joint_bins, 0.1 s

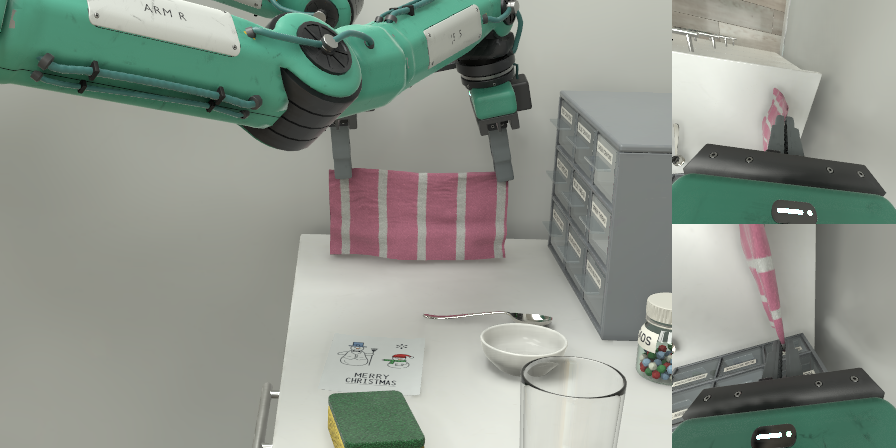R joints 73 10 -43 36 38 -82 60, 880 -236 121, 30 -3 -95, 68 71 19, 7. L joints 96 -10 -117 48 -80 70 -168, 740 -94 119, 22 8 -97, 69 69 21, 2. Torso joints 625. Camera -222 -1051 440, 68 68 -28, 71 -70 2

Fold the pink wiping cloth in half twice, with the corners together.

129 126 129 125 128 133 129 12 128 127 126 125 126 129 127 9 128
